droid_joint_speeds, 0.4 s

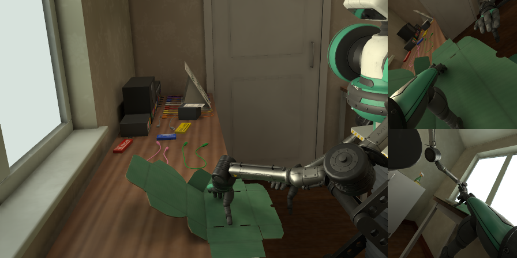R joints -23 13 1 84 124 -68 -125, 286 -108 717, 41 72 -55, 33 45 83, 96, tips 15 -36 106, 21 129 108, 4 129 109, -13 129 106, -31 124 85. L joints 49 19 -60 66 80 -60 -61, 496 2 758, 0 -2 -100, -4 100 -2, 96, tips 15 37 106, 21 -130 107, 4 -130 108, -13 -131 105, -31 -125 83. Torso joints 287. Base. Camera 572 1081 1371, 1 -96 -30, -100 0 -5

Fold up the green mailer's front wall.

[0.61, -0.25, -0.36, -0.95, 0.05, -0.01, -0.55, 0.00, 0.000, 0.000, 0.000, 0.000, 0.000, 0.000, 0.000, 0.000, 0.000, 0.000, 0.000, 0.000, 0.000, 0.000, 0.000, 0.00, 0.00, 0.00, 0.00, 0.00, 0.00, 0.00, 0.00, 0.000, 0.000, 0.000, 0.000, 0.000, 0.000, 0.000, 0.000, 0.000, 0.000, 0.000, 0.000, 0.000, 0.000, 0.000, 0.001, 0.000, 0.000, 0.000]
